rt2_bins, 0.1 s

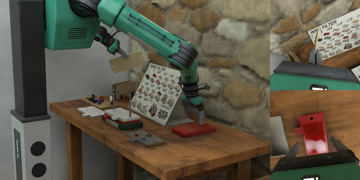R 630 -201 888, 17 0 -99, 0 -100 0, 110. L 575 363 1138, 75 -14 -65, -47 -80 -37, 3. Base. Camera -639 -1700 1457, 51 83 -21, 85 -53 0

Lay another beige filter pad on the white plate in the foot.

0 128 128 128 128 128 128 0 116 113 123 139 116 113 254 128 128 128
